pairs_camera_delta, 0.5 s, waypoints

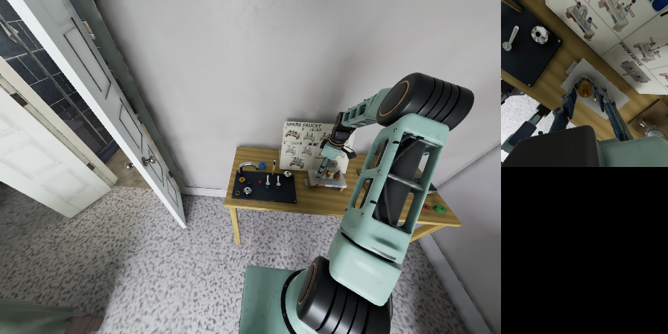R 361 14 840, -1 66 75, 64 -57 51, 42. Base. Camera 739, 0 -67 -75

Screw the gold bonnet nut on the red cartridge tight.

position x=+0 y=+0 z=+0 rotation rx=+0.3 ry=-40.7 rz=-45.9 | base forward=+0 left=+0 turn_left=+0.0
